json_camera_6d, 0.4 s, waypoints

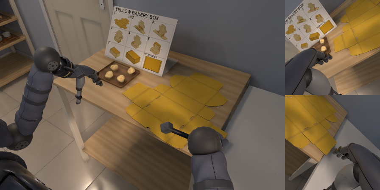R 186 185 678, 5 75 66, 52 -58 62, 96, tips 15 -12 123, 21 106 124, 4 106 125, -13 107 122, -28 104 102. L -199 -13 822, 5 75 66, -53 58 -62, 96, tips 15 12 123, 21 -106 124, 4 -106 125, -13 -107 122, -28 -104 102. Base. Camera 1500, -5 -75 -66
{"right": {"position": [0.186, 0.185, 0.678], "rotation": [-0.850, -0.318, 0.420, 0.525, -0.581, 0.622], "gripper": 0.096, "thumb": [0.015, -0.012, 0.123], "index": [0.021, 0.106, 0.124], "middle": [0.004, 0.106, 0.125], "ring": [-0.013, 0.107, 0.122], "little": [-0.028, 0.104, 0.102]}, "left": {"position": [-0.199, -0.013, 0.822], "rotation": [0.850, 0.318, -0.420, -0.525, 0.580, -0.623], "gripper": 0.096, "thumb": [0.015, 0.012, 0.123], "index": [0.021, -0.106, 0.124], "middle": [0.004, -0.106, 0.125], "ring": [-0.013, -0.107, 0.122], "little": [-0.028, -0.104, 0.102]}, "base": [0.000, 0.000, 0.000]}

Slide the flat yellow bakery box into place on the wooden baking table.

{"right": {"position": [0.185, 0.185, 0.677], "rotation": [-0.850, -0.317, 0.421, 0.525, -0.581, 0.622], "gripper": 0.096, "thumb": [0.015, -0.012, 0.123], "index": [0.021, 0.106, 0.124], "middle": [0.004, 0.106, 0.125], "ring": [-0.013, 0.107, 0.122], "little": [-0.028, 0.104, 0.102]}, "left": {"position": [-0.199, -0.013, 0.822], "rotation": [0.850, 0.318, -0.420, -0.525, 0.580, -0.622], "gripper": 0.096, "thumb": [0.015, 0.012, 0.123], "index": [0.021, -0.106, 0.124], "middle": [0.004, -0.106, 0.125], "ring": [-0.013, -0.107, 0.122], "little": [-0.028, -0.104, 0.102]}, "base": [0.012, 0.000, -0.003]}
